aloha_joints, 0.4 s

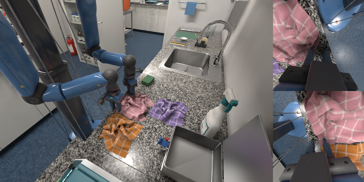R joints -39 -8 109 -2 -100 -50, 326 -25 16, 3 -1 -100, 100 -3 4, 30. L joints -16 -14 114 1 -98 -112, 345 138 15, 3 -2 -100, -79 61 -4, 30. Torso joints 815. Base. Camera 614 -431 580, -28 70 -66, 93 38 1
[-0.275, -0.240, 1.988, 0.015, -1.714, -1.952, 0.32, -0.678, -0.139, 1.901, -0.027, -1.738, -0.872, 0.32, 0.815, 0.000, 0.000, 0.000]

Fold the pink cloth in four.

[-0.276, -0.230, 1.961, 0.015, -1.701, -1.948, 0.32, -0.674, -0.137, 1.878, -0.025, -1.717, -0.875, 0.32, 0.815, 0.000, 0.000, 0.000]
